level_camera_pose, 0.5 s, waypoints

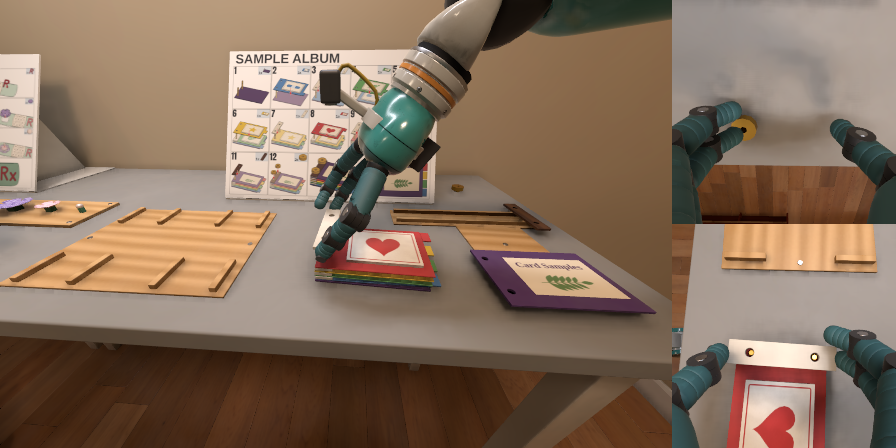R -8 130 237, -54 84 6, 1 -6 100, 81, tips 0 -54 146, 12 39 146, -12 49 146. L -506 151 226, -1 100 -1, 99 0 -10, 71, tips 0 47 146, 12 -42 147, -12 -42 147. Base. Head -3 30. Camera 189, 0 50 87, 100 0 0
R498533309446584506501494600081t500500500i500500500m500500500 L374538307499600499599500490071t500500500i500500500m500500500 B500500500 E500500

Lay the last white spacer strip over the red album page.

R498538309446584506501494600066t500504501m500492500 L366539304499600499599500490057t500493500i500510500m500510500
